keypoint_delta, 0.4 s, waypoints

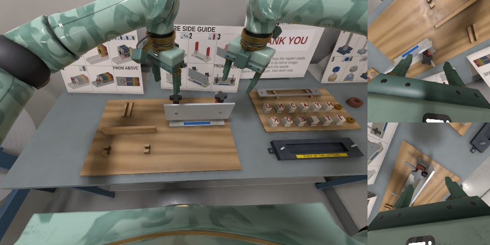R 176 294 361, -1 100 0, 73 0 -68, 80. L -55 291 354, -1 100 0, -73 -1 68, 80. Base. Camera 1385, 0 82 57, 100 0 0

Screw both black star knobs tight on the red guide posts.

R509494492500500499500499499 L492494492499500498499499499 B500500500
